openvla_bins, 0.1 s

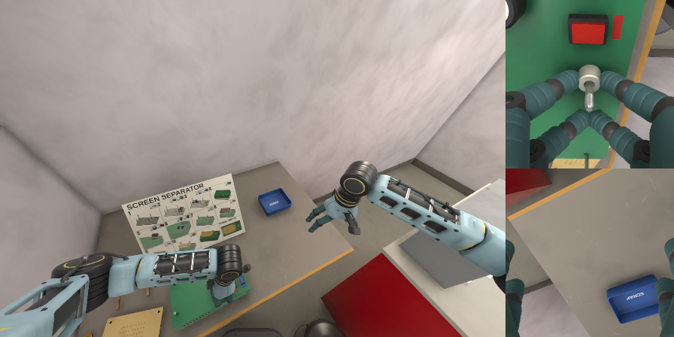R 257 185 560, 0 73 68, -100 0 0, 112, tips 19 -66 131, 19 66 131, -19 66 131, -19 -66 131. L -115 417 569, -24 78 58, 42 62 -66, 12, tips 18 14 131, 19 -15 131, -19 -6 130, -19 6 130. Base. Head 0 43. Camera 785, 0 -73 -68

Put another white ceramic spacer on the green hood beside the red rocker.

128 128 128 128 128 128 255 128 128 128 128 128 128 128 128 128 128 128 128 128 128 128 128 128 128 0 128 130 129 128 125 129 128 126 129 128 130 129 128 128 128 128 128
